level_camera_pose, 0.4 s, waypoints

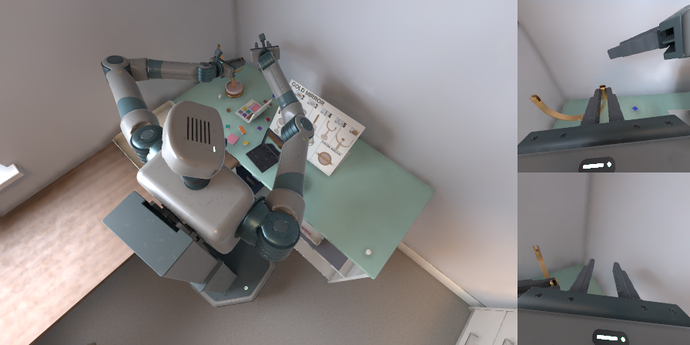R 17 789 1106, -9 35 93, 99 -6 11, 45. L -90 851 1062, 58 37 73, 78 0 -62, 15. Base. Camera 1110, 0 89 45, 100 0 0
R504697527491535593599494511045 L478713516558537573578500438015 B500500500

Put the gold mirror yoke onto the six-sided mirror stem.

L477715516557537573579500438000
